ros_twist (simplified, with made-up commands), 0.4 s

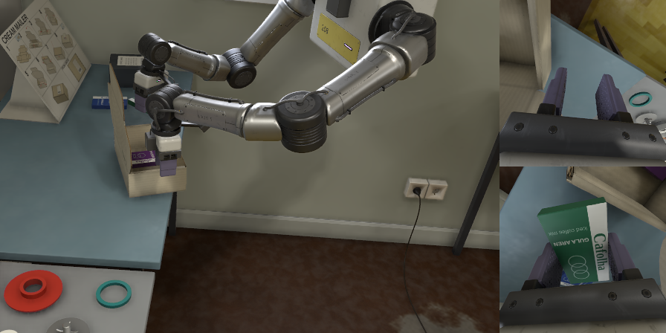R 544 -244 112, 11 2 -99, 84 54 10, 58. L 601 115 140, 0 0 -100, 7 100 0, 40. Base. Camera 956 1243 965, -38 -73 -57, -91 40 10

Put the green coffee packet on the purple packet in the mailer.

right_twist: {linear: {x: 0.035, y: 0.104, z: 0.004}, angular: {x: -0.07, y: 0.07, z: 0.70}}
right_gripper: {position: 0.056}
left_twist: {linear: {x: 0.000, y: 0.000, z: 0.000}, angular: {x: 0.00, y: 0.00, z: 0.00}}
left_gripper: {position: 0.040}
cmd_vel: {linear: {x: 0.000, y: 0.000}, angular: {z: 0.000}}
